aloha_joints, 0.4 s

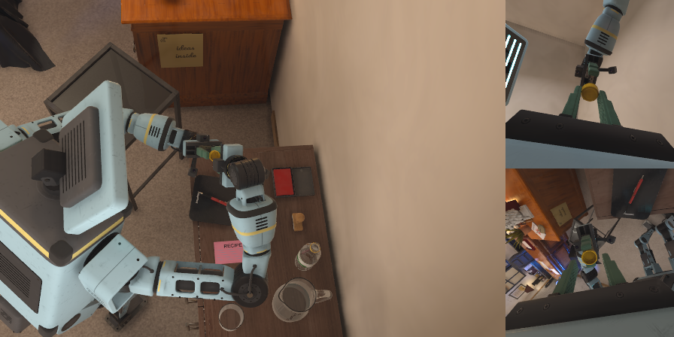R joints 110 60 -45 108 114 -93 101, 453 -240 383, 20 59 -78, -64 -53 -56, 46. L joints 92 -6 -83 62 -143 -64 73, 462 -211 350, -20 -60 77, 75 -60 -27, 31. Torso joints 427. Camera -26 -599 1754, 35 18 -92, 63 -77 9
[1.598, -0.109, -1.447, 1.077, -2.488, -1.117, 1.269, 0.28, 1.919, 1.041, -0.787, 1.892, 1.993, -1.616, 1.769, 0.42, 0.427]

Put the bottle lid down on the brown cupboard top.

[1.598, -0.109, -1.447, 1.078, -2.488, -1.117, 1.269, 0.23, 1.886, 1.019, -0.806, 1.927, 1.951, -1.567, 1.791, 0.39, 0.426]
